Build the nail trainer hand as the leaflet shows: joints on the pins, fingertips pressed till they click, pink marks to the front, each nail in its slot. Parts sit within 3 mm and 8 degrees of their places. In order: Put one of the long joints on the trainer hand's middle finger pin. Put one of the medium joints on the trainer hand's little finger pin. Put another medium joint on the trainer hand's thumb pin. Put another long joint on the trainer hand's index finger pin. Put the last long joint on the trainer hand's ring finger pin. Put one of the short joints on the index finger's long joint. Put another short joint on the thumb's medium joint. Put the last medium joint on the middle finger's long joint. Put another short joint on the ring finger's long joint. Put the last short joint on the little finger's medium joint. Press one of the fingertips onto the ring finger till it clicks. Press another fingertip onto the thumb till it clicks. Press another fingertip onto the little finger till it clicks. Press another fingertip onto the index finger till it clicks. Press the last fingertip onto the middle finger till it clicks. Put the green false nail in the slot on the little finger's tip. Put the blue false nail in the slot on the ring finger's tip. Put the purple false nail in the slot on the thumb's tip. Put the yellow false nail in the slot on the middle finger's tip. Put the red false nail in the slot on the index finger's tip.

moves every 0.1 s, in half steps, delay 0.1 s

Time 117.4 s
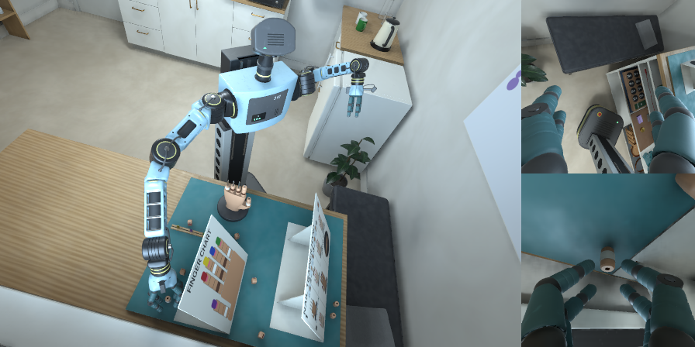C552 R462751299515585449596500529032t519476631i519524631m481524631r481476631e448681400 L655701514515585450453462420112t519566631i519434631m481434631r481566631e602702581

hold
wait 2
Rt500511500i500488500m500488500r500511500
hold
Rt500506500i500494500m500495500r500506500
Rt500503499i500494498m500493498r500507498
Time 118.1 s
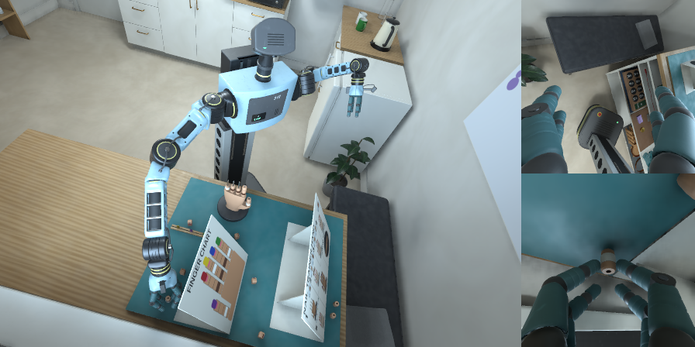C552 R462752300515585449596500529015t519485631i519516631m481515631r481484631e448681400 L655701515515585450453462420112t519566631i519434631m481434631r481566631e602702581

Rt500505498i500490496m500491496r500509497
Rt500506497i500489495m500489495r500510496
R500486502t500507498i500489496m500491497r500508497
R499468504
R500440516m500497499
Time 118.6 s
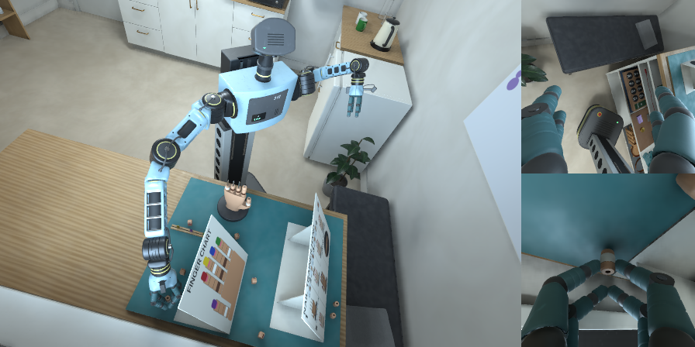C552 R462751300515585449596500529013t519485630i519514630m481506628r481493628e448681400 L655701514515585450453462420112t519566631i519434631m481434631r481566631e602702581

R499412539
R499394564500496498500
R500386589500488498500
R504390606500476500500
R510396618500464500500
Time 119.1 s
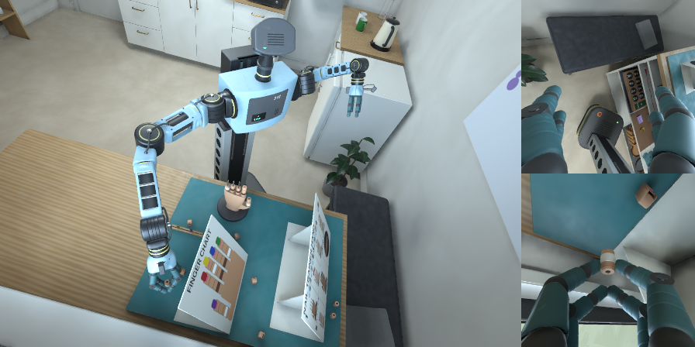C552 R462732310517585450595500532013t519485631i519515630m481506628r481493628e435675409 L654701515515585450453462420112t519566631i519434631m481434631r481566631e602703581

R518406626500452502500
R529414633500446502500e447526588
R540424636500440502500e458528578
R554436637502436500500e469528566
R569446637502434500500e479522552
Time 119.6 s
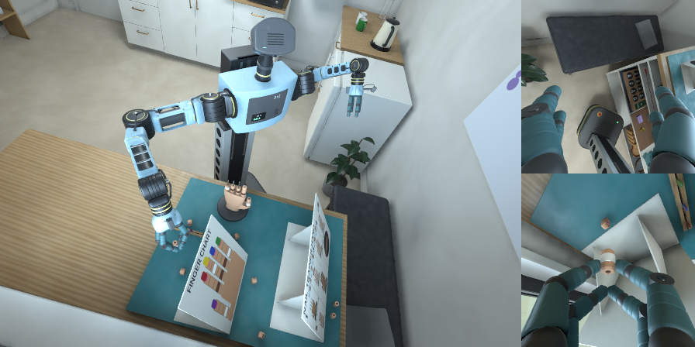C552 R468713337532584456578503563013t519485631i519515630m481506628r481493628e421678429 L654701515515585450453462420112t519566631i519434631m481434631r481566631e602702581

R580456633502432499500e489520534
R592460628502432499500e495516519
R599466624504432499500
R604468621504432499500
R607468617504432499500
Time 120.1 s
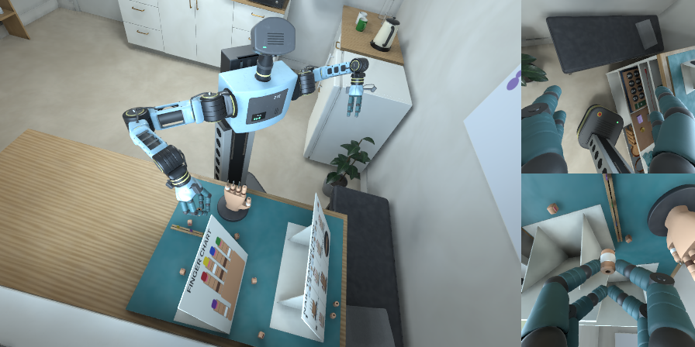C552 R486704365547585476541503591013t519485631i519515630m481506628r481493628e418682437 L654701515515585450453462420112t519566631i519434631m481434631r481566631e602702581

R609468616504434499500
R608470614504436499500
R601472606504444499500
R590478593504452499500
R574482574505464497500
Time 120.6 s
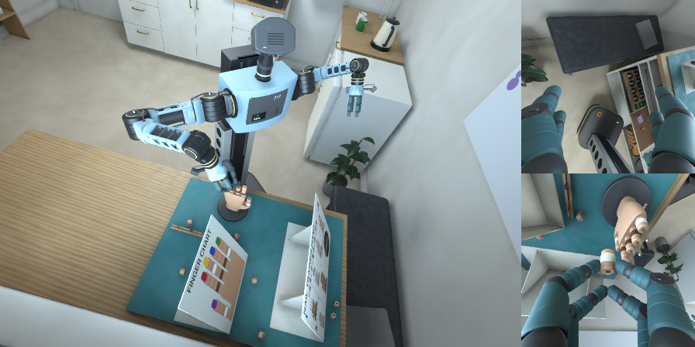C552 R508698389552585499498502600013t519485631i519515630m481506628r481493628e420678430 L655701515515585450453462420112t519566631i519434631m481434631r481566631e602702581

R556490555503474497500
R536494536502484499500
R517498521
hold
hold
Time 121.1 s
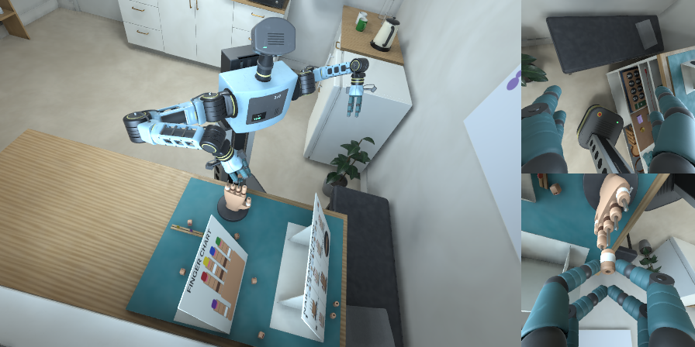C552 R518696398552585508483500599013t519485631i519515630m481506628r481493628e424675424 L655701515515585450453462420112t519566631i519434631m481434631r481566631e602702581

hold
R500498500500500498500
R500500500
R500508500
R498516500
R498524500
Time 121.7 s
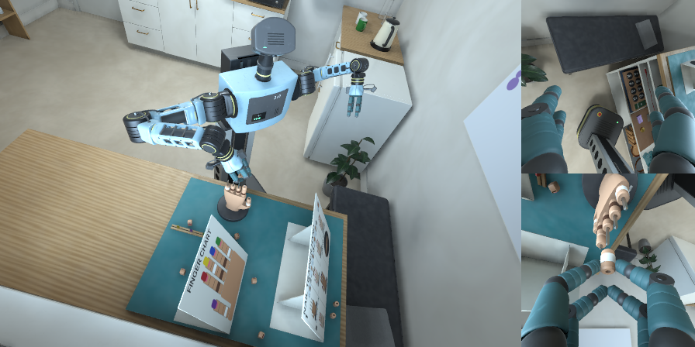C552 R518696398552585509483500599013t519485631i519515630m481506628r481493628e423675424 L655701515515585450453462420112t519566631i519434631m481434631r481566631e602702581

R498528501
R500538502e497514512
R500548502
R500550500
R500542500
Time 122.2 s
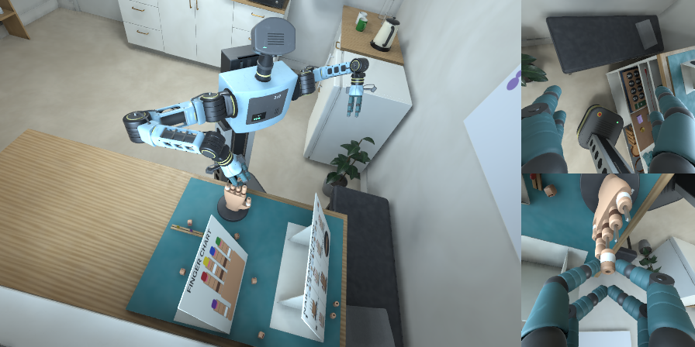C552 R518703398553585509483500599013t519485631i519515630m481506628r481493628e422677426 L655701515515585450453462420112t519566631i519434631m481434631r481566631e602702581

R500526500
R500512502
hold
hold
hold
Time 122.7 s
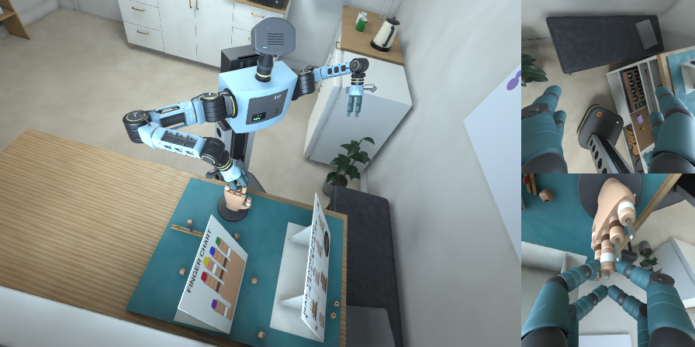C552 R518709398553585509483500599013t519485631i519515630m481506628r481493628e422677427 L655701515515585450453462420112t519566631i519434631m481434631r481566631e602702581

hold
R500500500
hold
R500502498
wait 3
Rt500505498i500493498m500498499r500502499
Rt500502500i500497500m500499500r500501500
Rt500499500i500501500m500501500r500499500
Rt500496500i500503500m500503500r500497500
R500500502t500495500i500505499m500505500r500495500
Rt500491500i500509500m500513502r500488502
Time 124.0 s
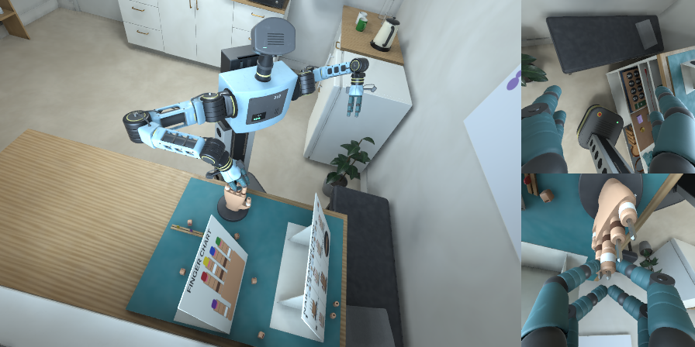C552 R518709398552585509483500599017t519484631i519517631m481507628r481491628e422677427 L655701515515585450453462420112t519566631i519434631m481434631r481566631e602702581

Rt500494500i500506500m500514502r500488502
Rm500512502r500489502
hold
Rm500504501r500496501
R500496500
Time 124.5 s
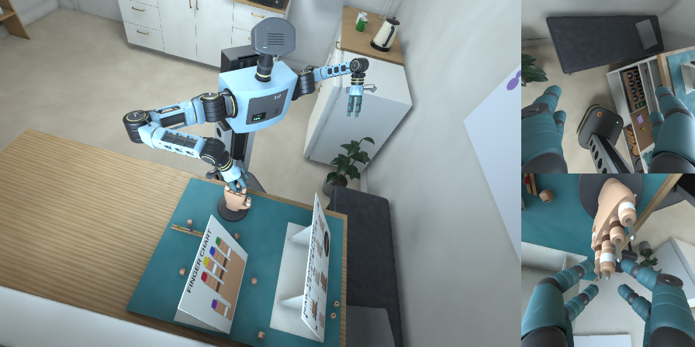C552 R518709398552585509483500599031t519476631i519523631m481522630r481478630e422677427 L655701515515585450453462420112t519566631i519434631m481434631r481566631e602702581

R500478500
R500460500
R500450500
R500452500
R500468500
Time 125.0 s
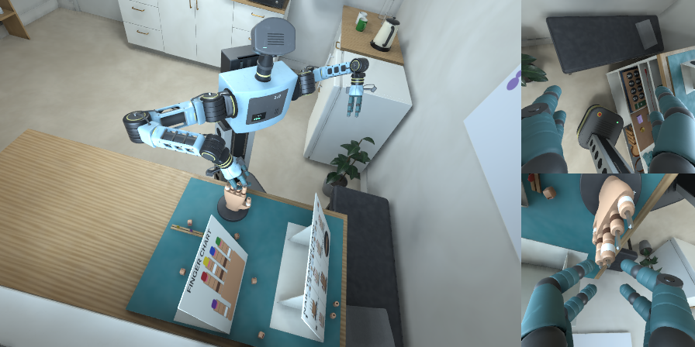C552 R518704398552585509483500599031t519476631i519524631m481523631r481477631e422677426 L655701515515585450453462420112t519566631i519434631m481434631r481566631e602702581

hold
hold
R500498502
hold
hold
R486482499
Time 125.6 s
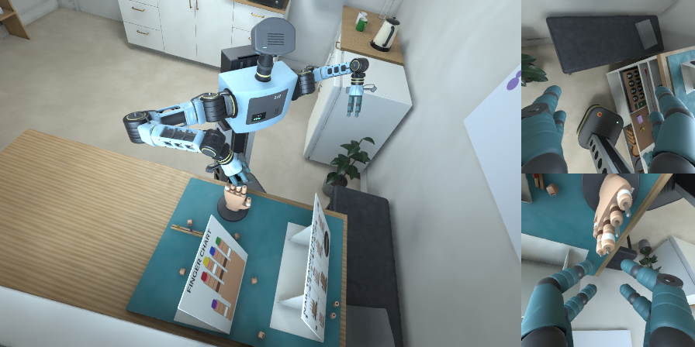C552 R518700398552585509483500599031t519476631i519524631m481523631r481477631e423676424 L655701515515585450453462420112t519566631i519434631m481434631r481566631e602702581

R468464494
R432452485496496507500
R400454479490492514500
R370474474484486525500e485524533
R356502472480484530500
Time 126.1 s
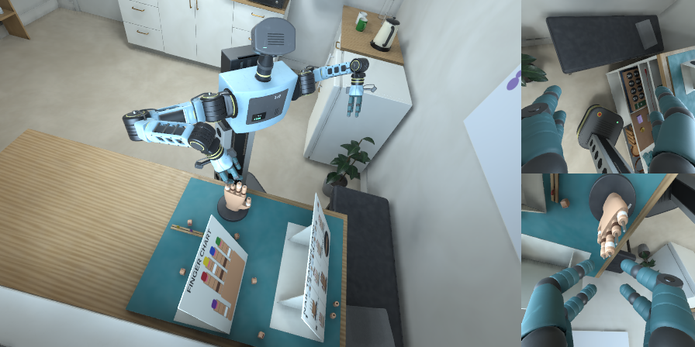C552 R506693395549587507481503598031t519476631i519524631m481523631r481476631e421677428 L655701515515585450453462420112t519566631i519434631m481434631r481566631e602702581

R352532473477482535500
R356554474476480537500
R371560478477482535500
R391558481480484530500e481504569
R417548485484490523500e485494560
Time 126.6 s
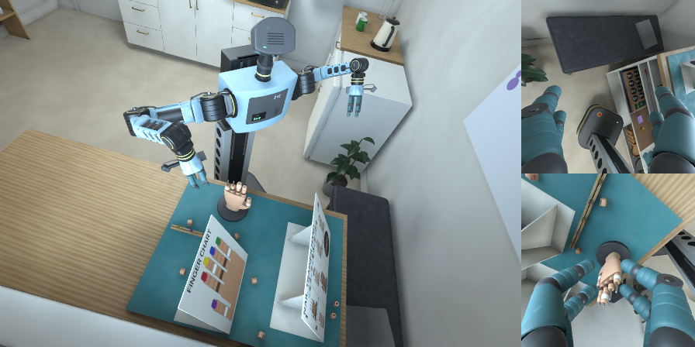C552 R476701389528596497466513593031t519476631i519524631m481523631r481476631e417684440 L654701515515585450453462420112t519566631i519434631m481434631r481566631e602702581

R441536489490492514500
R466522496494496509500
hold
hold
hold
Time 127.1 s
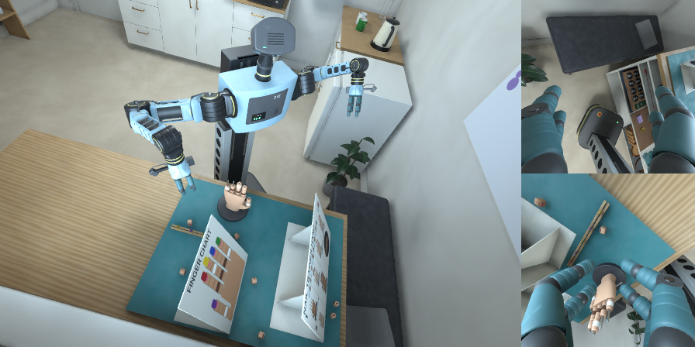C552 R467707388520598492461516591031t519476631i519524631m481523631r481476631e415684449 L654701515515585450453462420112t519566631i519434631m481434631r481566631e602702581

hold
B500501498
B500502494
B500505487
B500508480
B500510473
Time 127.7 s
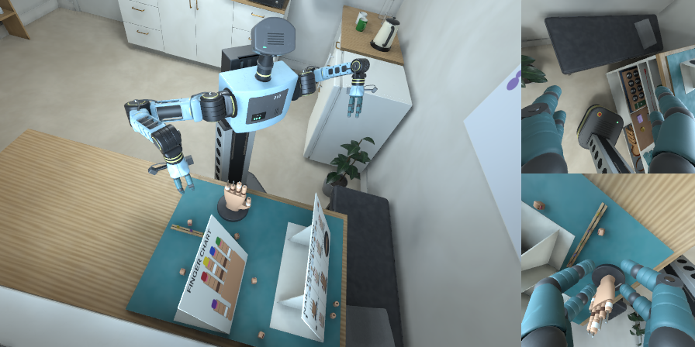C552 R465707389520598491463516592031t519476631i519524631m481523631r481476631e415684451 L655701513514585450452462421112t519566631i519434631m481434631r481566631e604702580

B501512467
B501515460
B501518454
B501520448
B501522443
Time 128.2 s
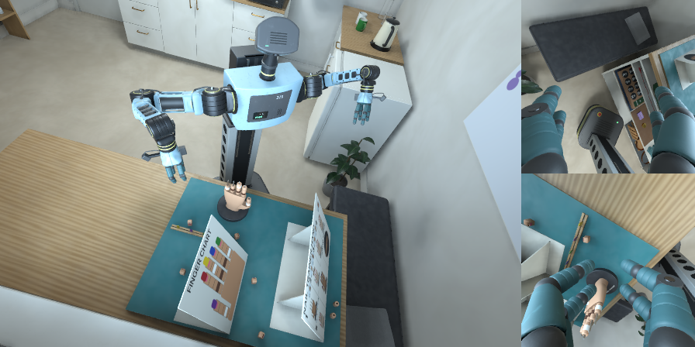C552 R456707401519598489475516596031t519476631i519524631m481523631r481476631e415684470 L661701498508585448442462428112t519566631i519434631m481434631r481566631e620702572

B501524438
B501525433
B502527429
B502528425
B502530422
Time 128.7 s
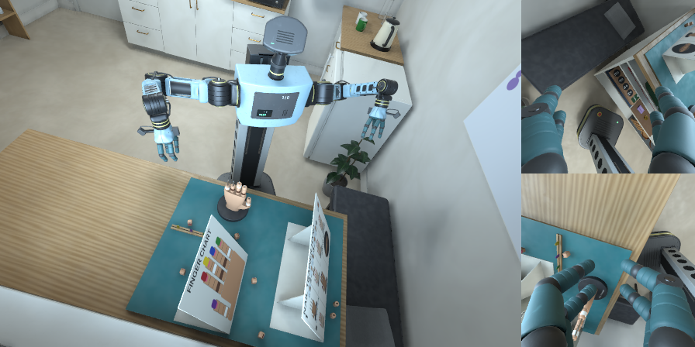C552 R446707426515598485499516599031t519476631i519524631m481523631r481476631e421684502 L668701472495585448426462444112t519566631i519434631m481434631r481566631e645702553

B502531419
B503531417
B503531416
B503532415
B502533414
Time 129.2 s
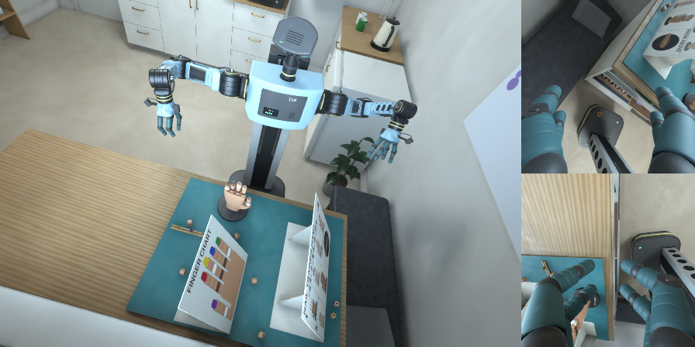C552 R441707459510598481528516595031t519476631i519524631m481523631r481476631e440684539 L666701436480585452413462469112t519566631i519434631m481434631r481566631e668702521

B502533415
B503532416
B503531417
B502531419
B502530421
